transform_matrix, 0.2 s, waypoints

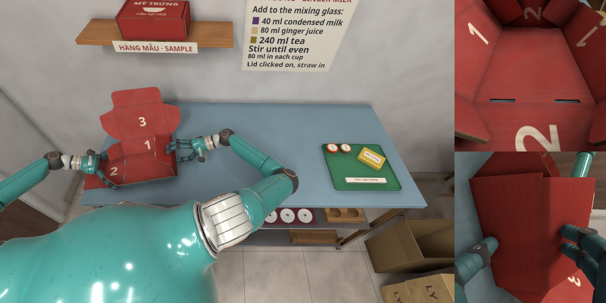R 466 -125 61, 6 95 -29, 2 29 96, 71, tips 0 -46 146, 12 42 147, -12 43 147. L 484 98 21, -5 -91 -41, -100 6 -1, 126, tips 0 103 125, 12 -101 129, -12 -103 129. Base. Camera -121 -193 833, 57 -16 -80, -24 -97 2
right matrix: -0.998 0.017 0.056 0.466 0.058 0.292 0.955 -0.125 0.000 0.956 -0.293 0.061; gripper: 0.071; thumb: 0.000 -0.046 0.146; index: 0.012 0.042 0.147; middle: -0.012 0.043 0.147
left matrix: -0.037 -0.998 -0.050 0.484 -0.406 0.061 -0.912 0.098 0.913 -0.013 -0.408 0.021; gripper: 0.126; thumb: 0.000 0.103 0.125; index: 0.012 -0.101 0.129; middle: -0.012 -0.103 0.129
base: 0.000 0.000 0.000

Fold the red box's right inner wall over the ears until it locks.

right matrix: -0.998 0.015 0.057 0.466 0.059 0.290 0.955 -0.124 -0.002 0.957 -0.290 0.060; gripper: 0.072; index: 0.012 0.043 0.147; middle: -0.012 0.045 0.146
left matrix: -0.025 -0.998 -0.050 0.483 -0.402 0.056 -0.914 0.096 0.915 -0.003 -0.403 0.021; index: 0.012 -0.102 0.129
